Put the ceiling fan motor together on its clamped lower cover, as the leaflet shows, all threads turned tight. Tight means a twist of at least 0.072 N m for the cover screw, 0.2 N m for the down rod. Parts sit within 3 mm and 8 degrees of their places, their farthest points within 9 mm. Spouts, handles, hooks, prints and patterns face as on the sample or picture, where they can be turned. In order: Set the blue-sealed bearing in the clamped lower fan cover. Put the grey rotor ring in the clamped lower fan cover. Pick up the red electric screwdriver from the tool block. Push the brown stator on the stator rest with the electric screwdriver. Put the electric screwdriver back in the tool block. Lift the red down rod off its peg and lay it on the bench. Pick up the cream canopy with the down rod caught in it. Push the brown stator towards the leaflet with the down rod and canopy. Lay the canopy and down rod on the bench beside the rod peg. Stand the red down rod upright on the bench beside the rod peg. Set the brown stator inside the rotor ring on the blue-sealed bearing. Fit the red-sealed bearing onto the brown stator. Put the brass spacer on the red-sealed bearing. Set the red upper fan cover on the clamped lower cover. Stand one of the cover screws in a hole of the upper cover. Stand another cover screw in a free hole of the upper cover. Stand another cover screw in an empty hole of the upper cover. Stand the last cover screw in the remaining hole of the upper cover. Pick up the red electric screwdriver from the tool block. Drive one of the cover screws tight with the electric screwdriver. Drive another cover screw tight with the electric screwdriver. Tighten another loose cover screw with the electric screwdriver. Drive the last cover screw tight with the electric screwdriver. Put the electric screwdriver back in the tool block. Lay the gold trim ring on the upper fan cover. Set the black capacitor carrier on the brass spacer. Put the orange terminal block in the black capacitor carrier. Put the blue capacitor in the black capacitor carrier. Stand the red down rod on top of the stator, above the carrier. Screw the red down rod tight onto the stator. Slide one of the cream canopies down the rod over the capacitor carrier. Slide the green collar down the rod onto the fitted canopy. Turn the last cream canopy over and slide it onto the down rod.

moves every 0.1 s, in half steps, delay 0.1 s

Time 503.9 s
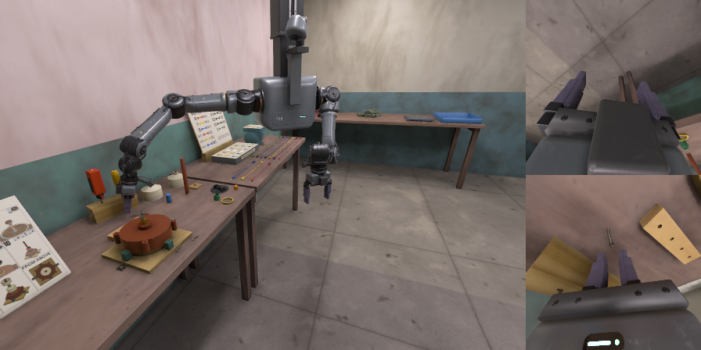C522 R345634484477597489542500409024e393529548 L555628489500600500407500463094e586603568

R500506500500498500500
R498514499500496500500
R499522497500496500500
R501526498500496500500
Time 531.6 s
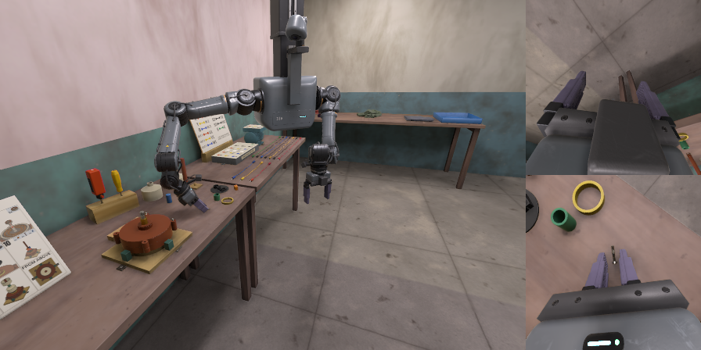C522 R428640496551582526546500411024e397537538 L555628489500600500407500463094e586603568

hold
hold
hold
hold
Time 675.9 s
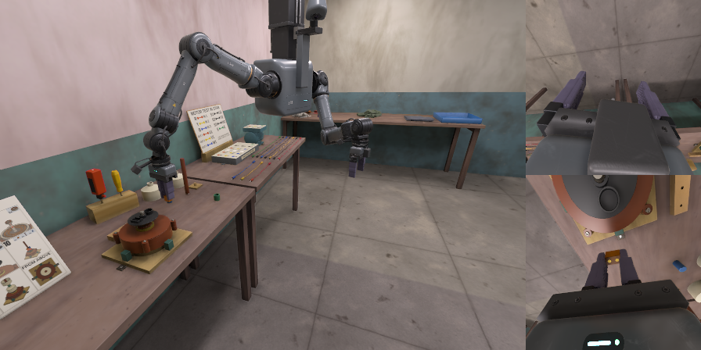C522 R402603452500600500413500550025e439478494 L605608514500600500435500424094e594583598

R450472415500484500500
R451474415499484502500
R457494423499484502500
R465516438497486501500
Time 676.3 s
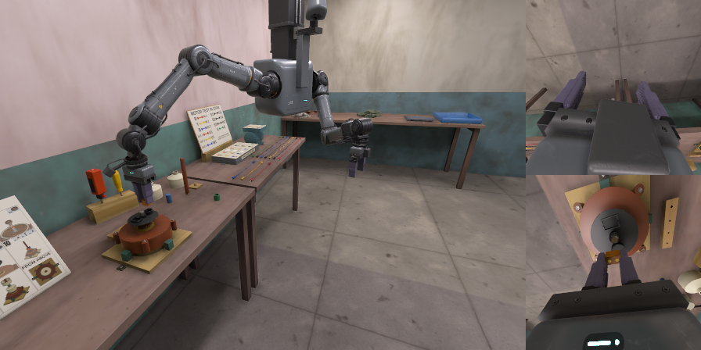C522 R392597434500600501408500539025e439492489 L605608514500600500435500424094e594583598

R479524466497490501500
R493520489
R499512497
R501506498500500500500
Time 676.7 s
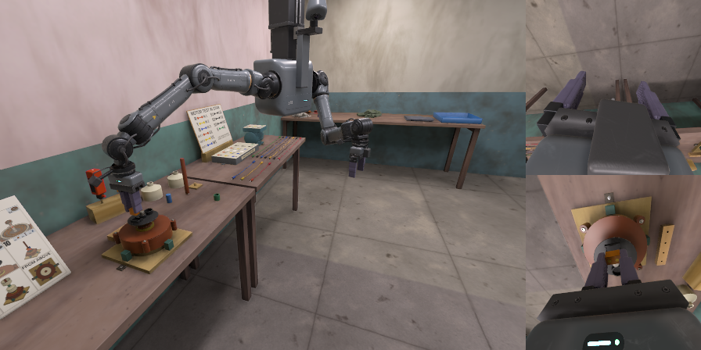C522 R388602428500600500406500533025e439501487 L605608514500600500435500424094e594583598

hold
R500500500
hold
hold
hold
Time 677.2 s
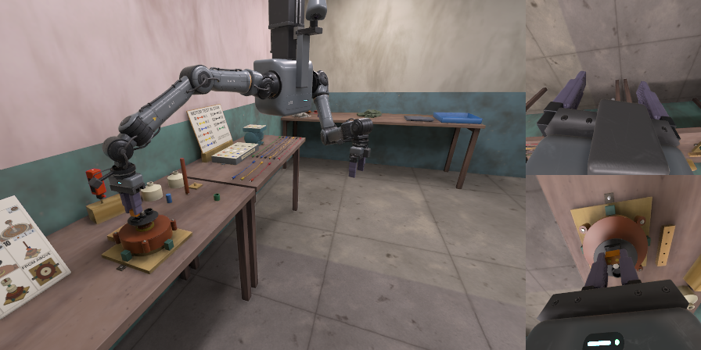C522 R388602427500600500406500533025e439501487 L605608514500600500435500424094e594583598

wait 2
R500510500500498500500
R500520500
R500522500
R500518500
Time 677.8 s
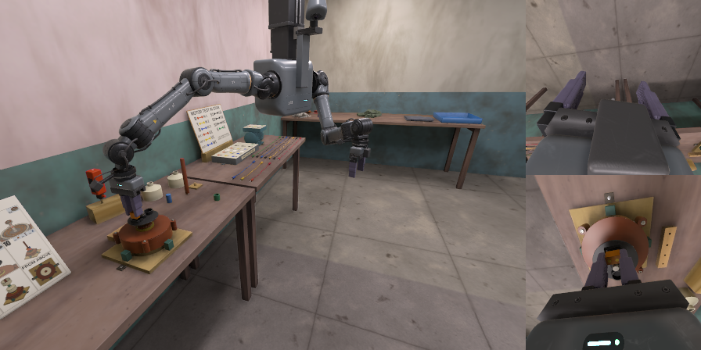C522 R388605427500600500405500532025e438504487 L605608514500600500435500424094e594583598

R500516500
R500516500
hold
hold
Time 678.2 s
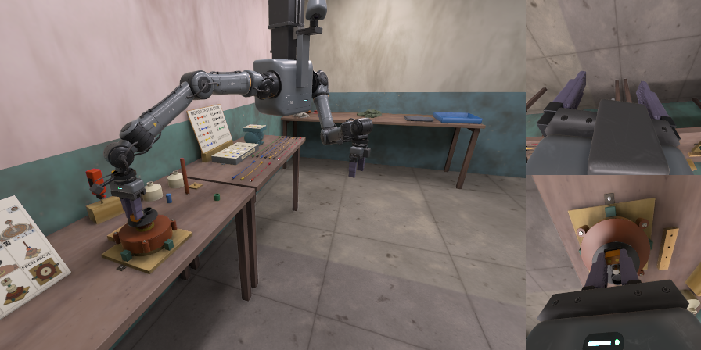C522 R388607427500600500405500532025e438506487 L605608513500600500435500424094e594583598

hold
hold
R501508504
R502508507
R503508509
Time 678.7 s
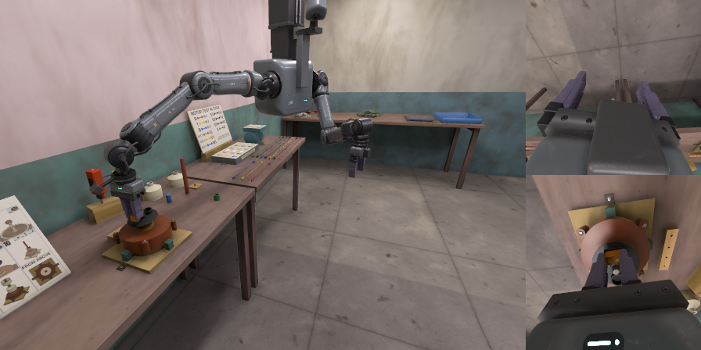C522 R388607427500600499405500532025e438506487 L605608513500600500435500424094e594583598

R503512509
R504516508
R504520508
R506522508
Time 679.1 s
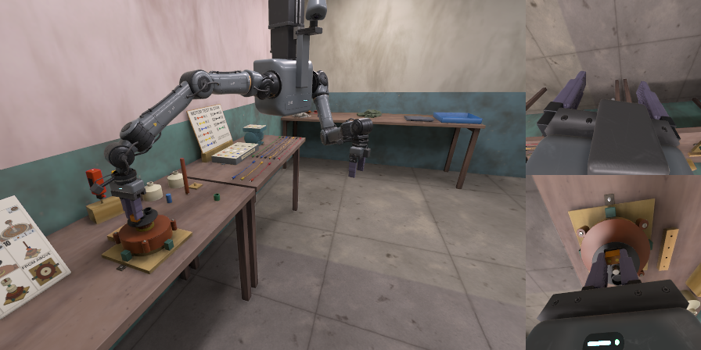C522 R388607427499600499405500532025e438506487 L605608513500600500435500424094e594583598

R505522510
hold
hold
R503514505
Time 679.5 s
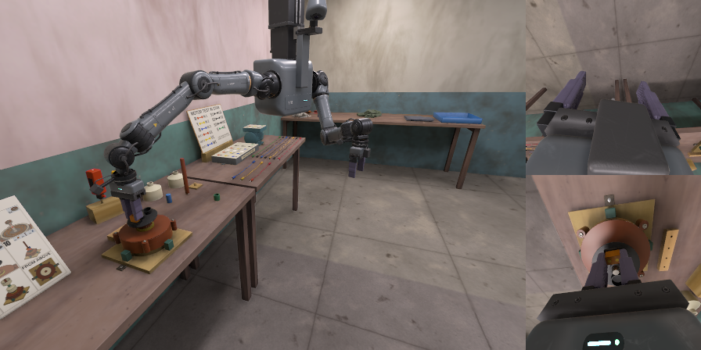C522 R388607427499600499405500532025e438506487 L605608513500600500435500424094e594583598

R502510501
R501508498
R499508496
R501512498
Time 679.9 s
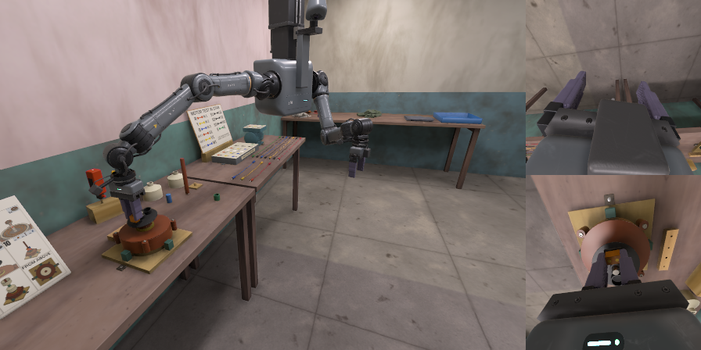C522 R387607426500600500405500532025e439508486 L605608514500600500435500424094e594583598

R503516505
R506520508
R507524511
hold
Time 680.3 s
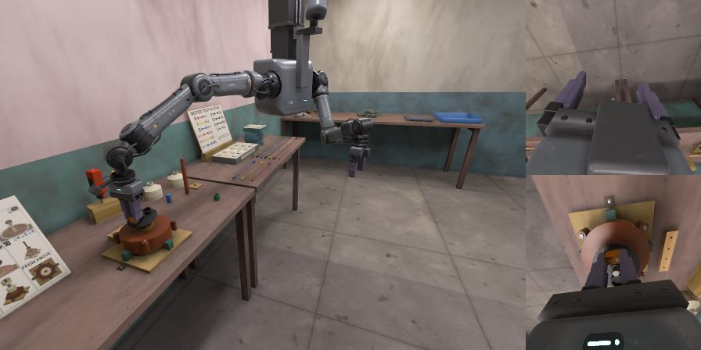C522 R387607426499600500405499532025e439508486 L605608513500600500435500424094e594583598

hold
hold
R507524511
R507526511
R507528511
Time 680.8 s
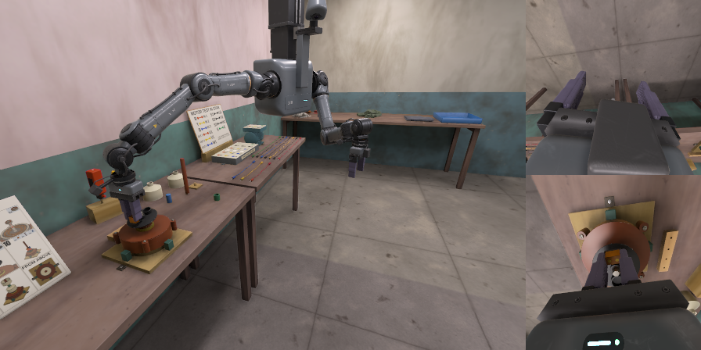C522 R387607426499600500405499532025e439508486 L605608513500600500435500424094e594583598

R507530511
R507532511
R507534511
hold
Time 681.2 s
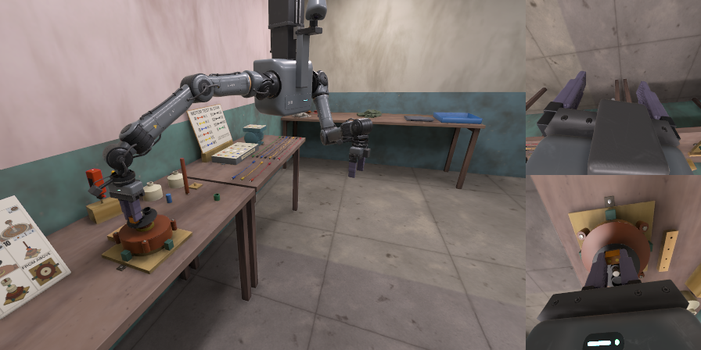C522 R387607425499600500405499532025e439509486 L605608513500600500435500424094e594583598

hold
R505518506
R501502503
R502498501
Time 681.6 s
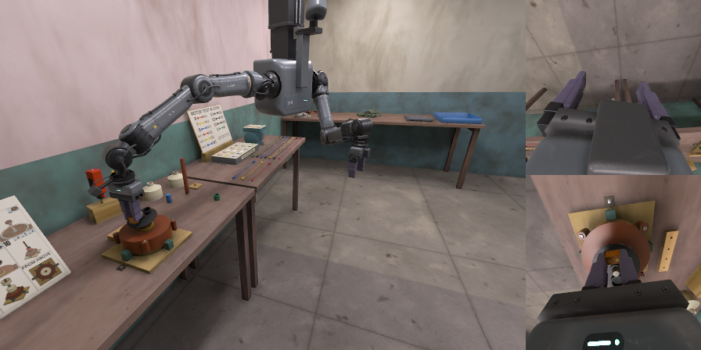C522 R387607425500600500405500532025e439509486 L605608513500600500435500424094e594583598

R501496503
R503490505498498499500
R504486508
R502488507
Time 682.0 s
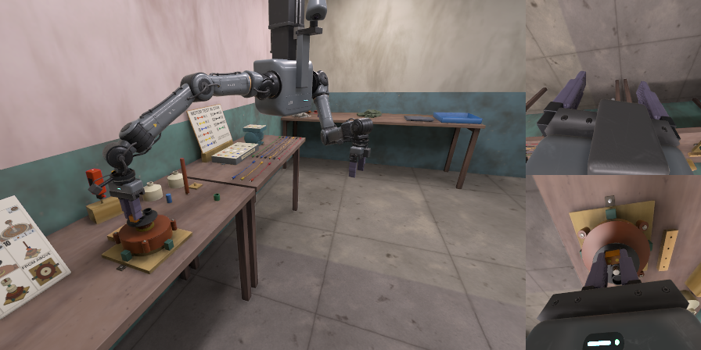C522 R388605426500600499405500531025e438505487 L605608514500600500435500424094e594583598

R500492506
hold
hold
R500500500
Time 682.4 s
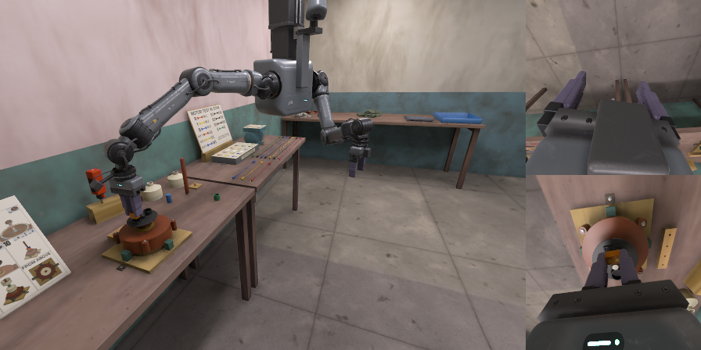C522 R388604427500600499405500531025e438503487 L605608514500600500435500424094e594583598

hold
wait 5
R502502501
R503506499
R501510498
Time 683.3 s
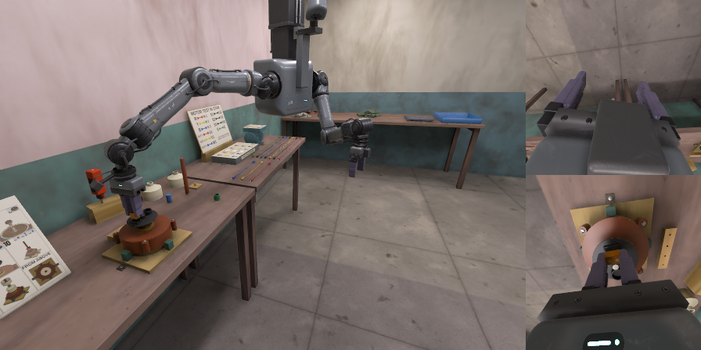C522 R388604427500600499405500531025e438503487 L605608514500600500435500424094e594583598

R500516500
R500518500500498500500
R500516500
R502516501
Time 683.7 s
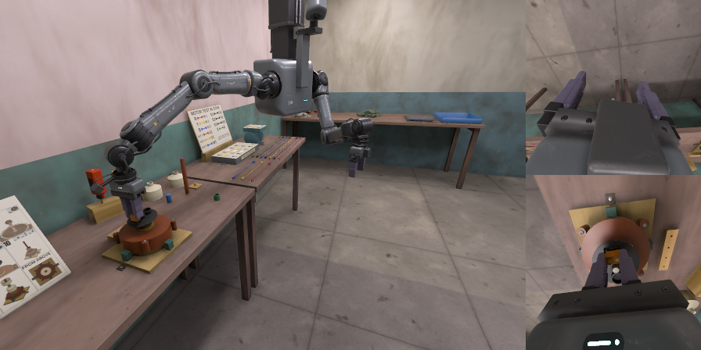C522 R388606427500600500405500530025e438506487 L605608513500600500435500424094e594583598

hold
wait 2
R502512501
R500508500
R501508498
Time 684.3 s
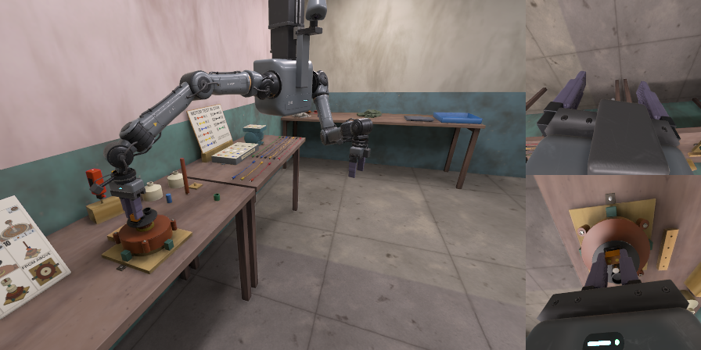C522 R388606427500600500405500530025e438506487 L605608514500600500435500424094e594583598

R499508496
R501510498
R502508501
R503510503
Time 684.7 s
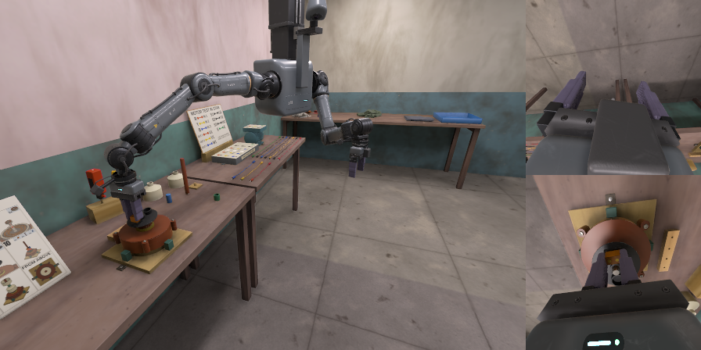C522 R388608427500600500405500531025e438507487 L605608514500600500435500424094e594583598

R505512506
hold
hold
R503508503503500499500
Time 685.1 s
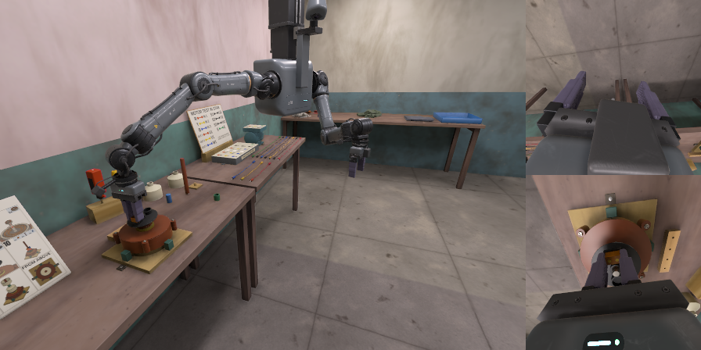C522 R388608427500600499405500530025e438507487 L605608513500600500435500424094e594583598

R503510503505500497500
R504512501505500497500
R504514501503500497500
R503516503503500497500
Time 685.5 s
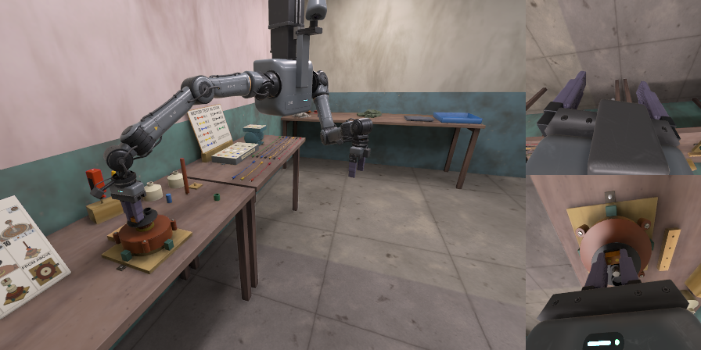C522 R388609427501600503405500530025e439511486 L605608513500600500435500424094e594583598

R503516503503500499500
R503518505503500499500
R503518505503500499500
hold
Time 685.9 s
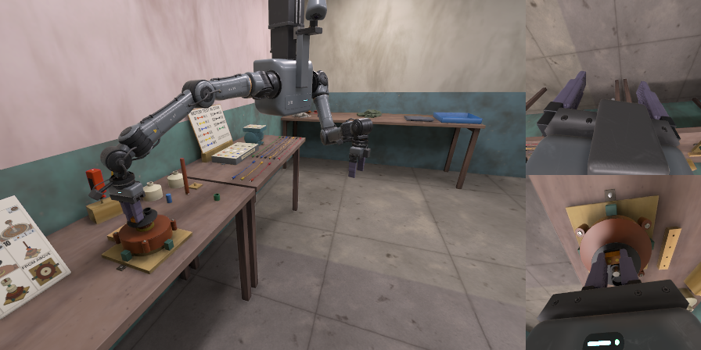C522 R388609426502600506405500530025e440514485 L605608513500600500435500424094e594583598

hold
hold
R503516505497500501500
R503514505495500503500
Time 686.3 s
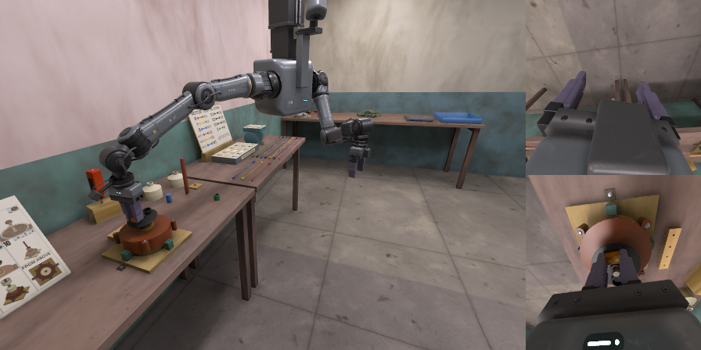C522 R388609426502600506405500530025e440514486 L605608513500600500435500424094e594583598

R504510501493500502500
R504506501491500501500
R501504503491500501500e494470505 Le501500498
R501500503493500502500
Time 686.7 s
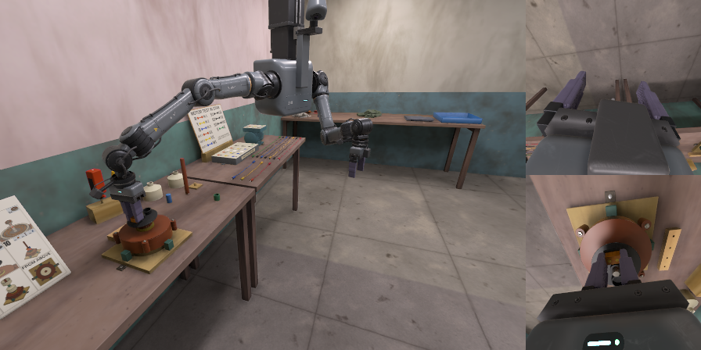C522 R388609427501600502405500530025e439510486 L605608514500600500435500424094e594583598

R499498502495500503513
R499500502497500501500
hold
R500500500
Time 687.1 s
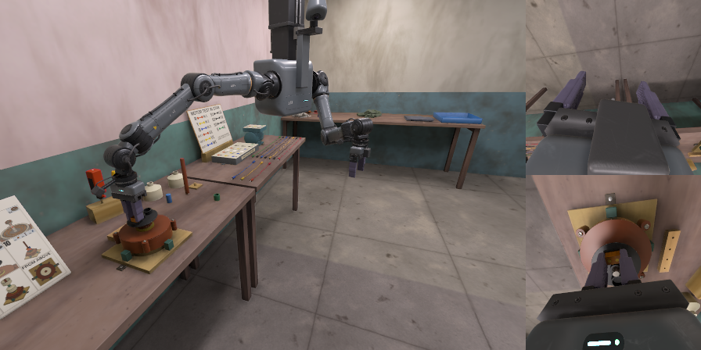C522 R388608427500600499405500530025e439507486 L605608514500600500435500424094e594583598

hold
hold
R500492500
R500476500
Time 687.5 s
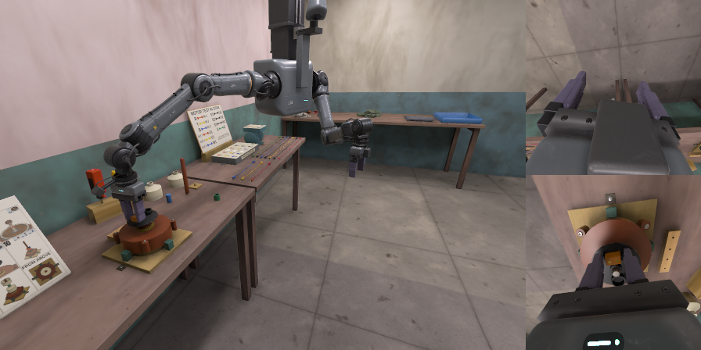C522 R388608427500600499405500530038e439506486 L605608514500600500435500424094e594583598

R501462504500506500500
R498454518501520498500e494446511
R495462536501532498500e490436524
R493488561500536500500
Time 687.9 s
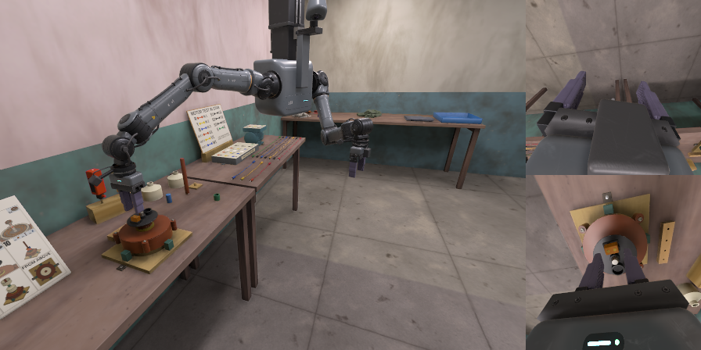C522 R388599431500600499410501543038e438495488 L605608513500600500435500424094e594583598

R492512577502538501504
R493520580501538498500
R492520579500538500500
R492518579500538500500
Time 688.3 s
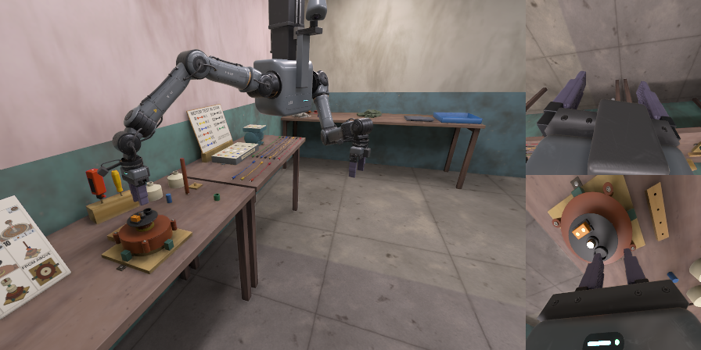C522 R386602448500600499426501567041e435486495 L605608514500600500435500424094e594583598

R492518579500538500500
R492520577503536499500
R492520577503536499500
R492518577500538500500
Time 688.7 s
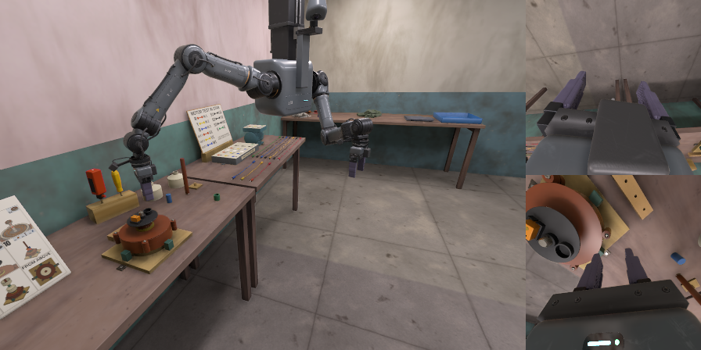C522 R384607465500600500448500586042e431483500 L605608514500600500435500424094e594583598

R492518579500538500500
R492520579500536500500
R492518579500538500500
R492518579500538500500
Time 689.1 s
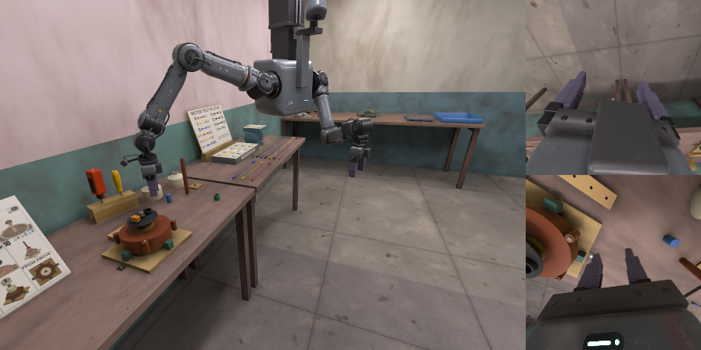C522 R382611483500600499476501597042e427481507 L605608514500600500435500424094e594583598

R492518579500536500500
R492520579503536499500
R492520579503538499500
R492518577500538500500
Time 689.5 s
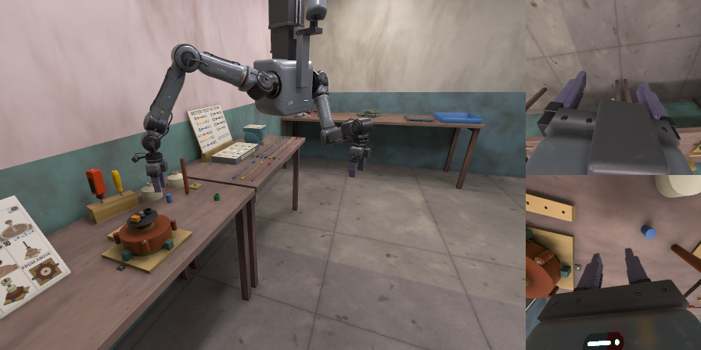C522 R381615501500600500504500600042e423481513 L605608514500600500435500424094e594583598

R492520577500538500500
R492524573500536500500
R491528560500532500500e467514569
R495532536500522500500e463520589
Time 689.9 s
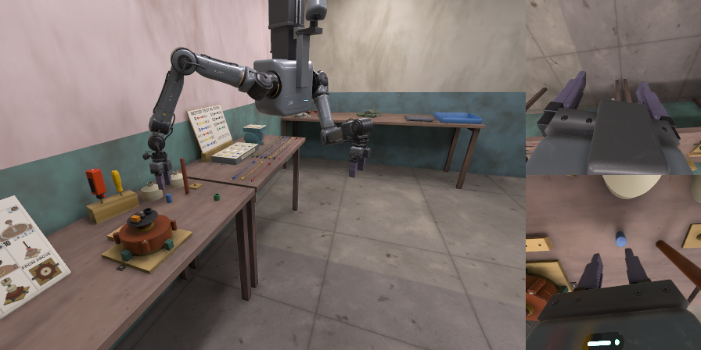C522 R379620516500600499531501595042e418484524 L605608513500600500435500424094e594583598

R498534518502514501500e471528573
R501522504502508501500e485518539
R501508498e493512517
Re497504510
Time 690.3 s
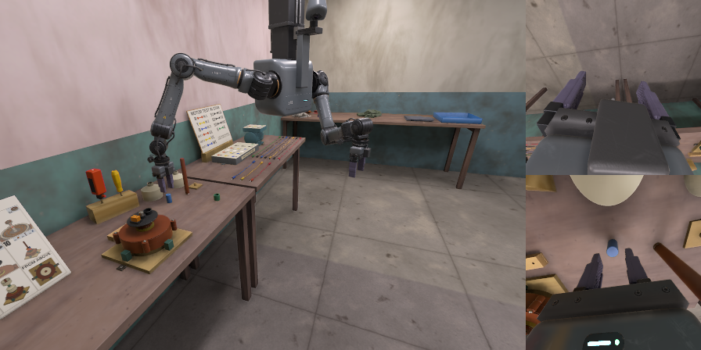C522 R379625518500600500538500593042e413488535 L605608513500600500435500424094e594583598

R500500500
hold
hold
hold
R500510500e494514513
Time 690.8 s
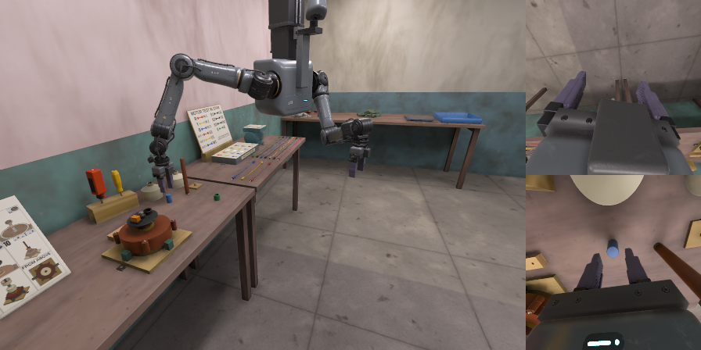C522 R379625518500600500538500593042e413488535 L605608514500600500435500424094e594583598

R501522498e491524522
R500532500e488536532
R500538500e486548538
R501534498e488546536
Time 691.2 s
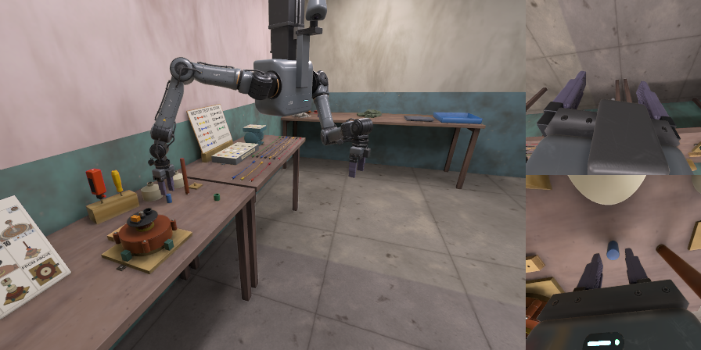C522 R379631518500600500538500593042e411496542 L605608514500600500435500424094e594583598

R501526498e493534527
R500514500
hold
hold
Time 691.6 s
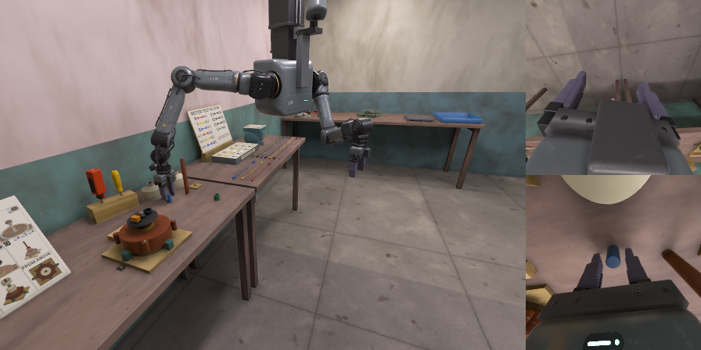C522 R379636518500600500538500593042e410501546 L605608514500600500435500424094e594583598

R500500500500500500460
R500500500500500500460
R500500500500500500460
R501500498500500500462
hold
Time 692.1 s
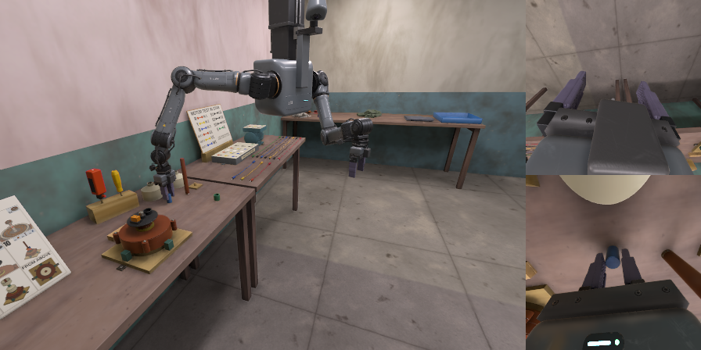C522 R379636518500600500538500593023e410501545 L605608514500600500435500424094e594583598

R500500500
hold
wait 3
R499484496500502500500
R502470486500506500500
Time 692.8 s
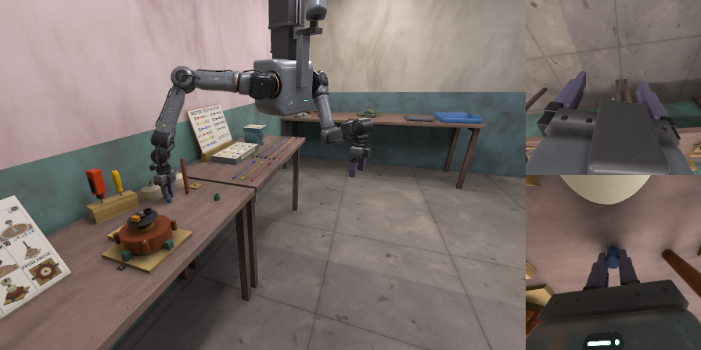C522 R379634518500600500538500592023e410500545 L605608514500600500435500424094e594583598

R505464464500518500500
R510464442500532500500
R513464433500536500500
R514466431500536500500
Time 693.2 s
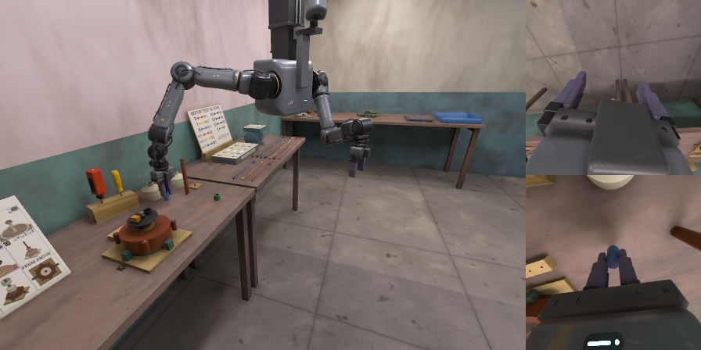C522 R381626507500600500556500583023e411496543 L605608514500600500435500424094e594583598

R512466430500538500500
R512466428500538500500
R512466430500538500500
R512466430500538500500
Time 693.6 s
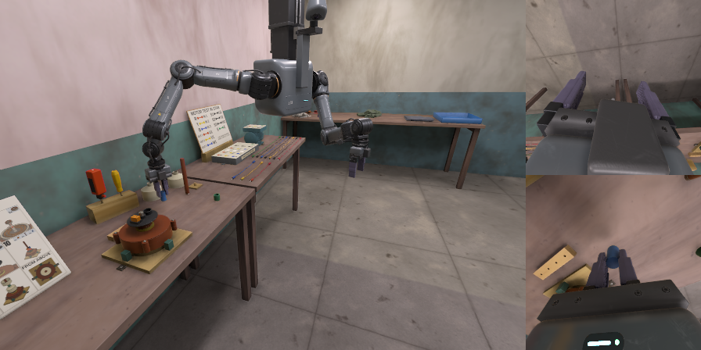C522 R384619491500600500578500563023e411496538 L605608514500600500435500424094e594583598

R512466430500536500500
R512466430500536500500
R512466430500538500500
R512466428500538500500
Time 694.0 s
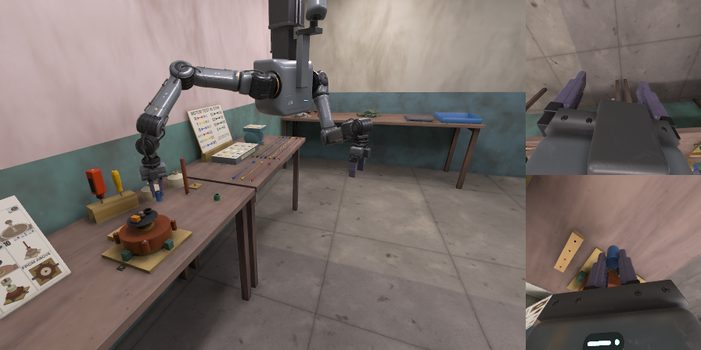C522 R386611476500600500592500538023e413497531 L605608514500600500435500424094e594583598

R512466428500536500500
R512466430500536500500
R511466432500538500500
R511466432500538500500
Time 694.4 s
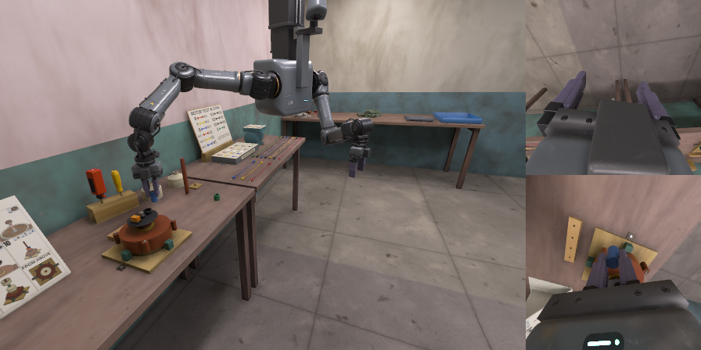C522 R389603460500600500599500510023e415498521 L605608514500600500435500424094e594583598

R512466430500536500500
R512468430500536500500
R513474433500538500500
R512484441500536500500
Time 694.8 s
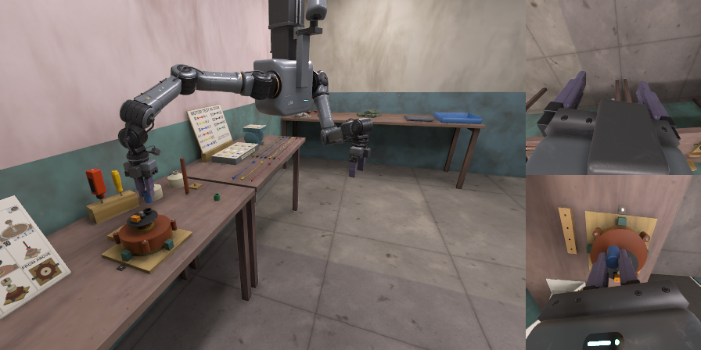C522 R391596445500600500598500481023e421501508 L605608514500600500435500424094e594583598

R507500464499524502500
R502512488499510502500
R497512501500504500500
hold
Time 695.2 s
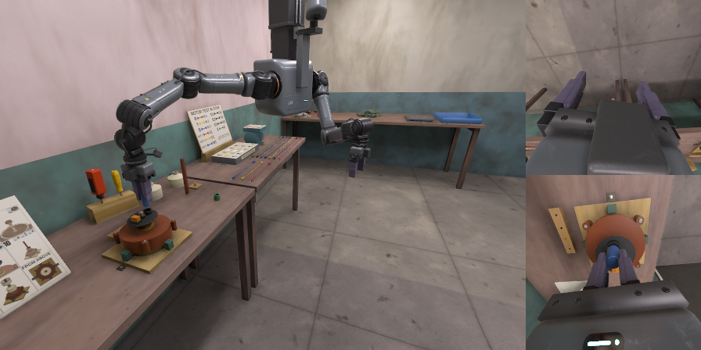C522 R392597441500600500595500470023e424504503 L605608514500600500435500424094e594583598

R500502500
hold
hold
hold
hold
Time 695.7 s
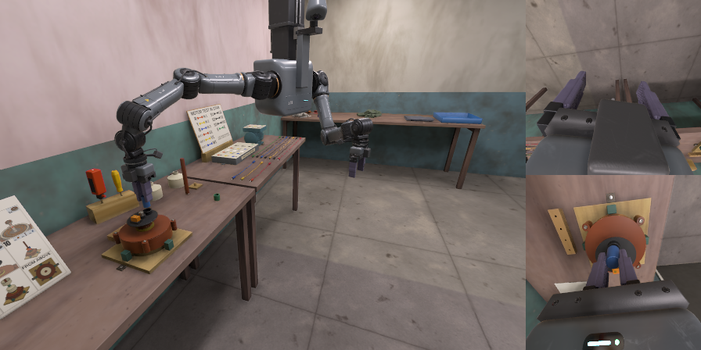C522 R392598440500600500595500470023e424504503 L605608514500600500435500424094e594583598

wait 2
R497510497484500505500
R497518495470500509500
R500518500477502505500
R502510501489500501500
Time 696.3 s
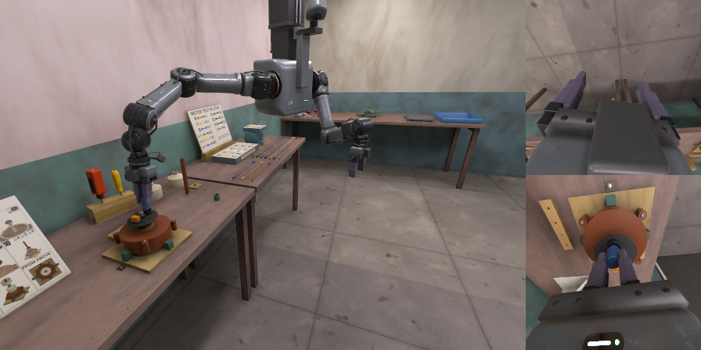C522 R392601440496599486595500469023e417503515 L605608514500600500435500424094e594583598

R504502501
R502502507500500500500
R498506506507500498500
R498508499514500496500
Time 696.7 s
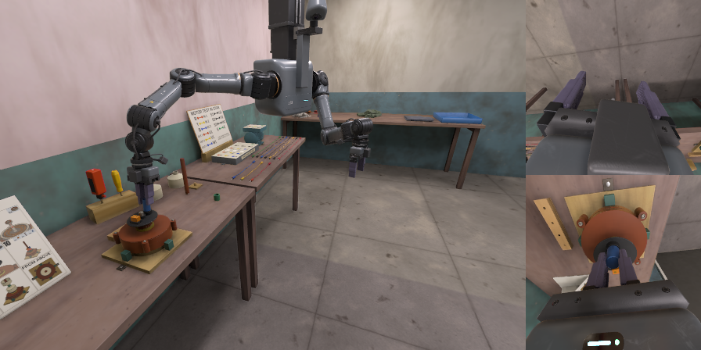C522 R392602441496599487595499470023e417503515 L605608514500600500435500424094e594583598

R500510494516500497500
R500512494511500497500
hold
R501504498
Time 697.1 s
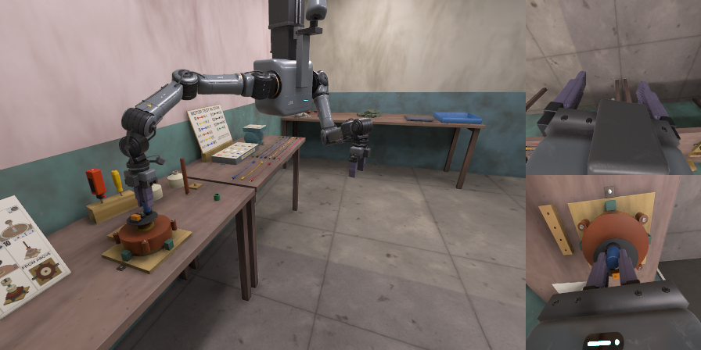C522 R392603440499600495595500470023e422505506 L605608514500600500435500424094e594583598

R501502498500500500500
hold
hold
R500506500
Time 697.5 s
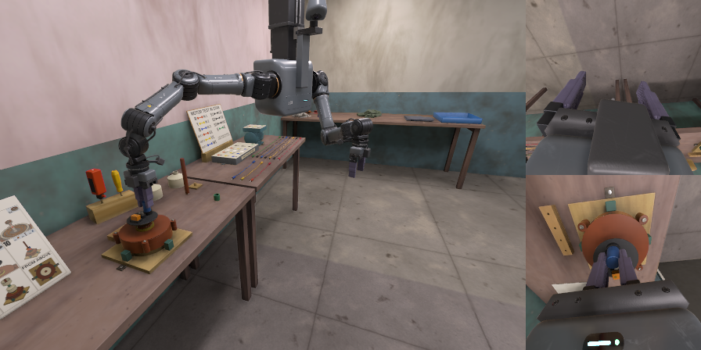C522 R392603440499600496595500470023e422505506 L605608514500600500435500424094e594583598

R500508500
R500510500
R502512501497500501500
R502514501
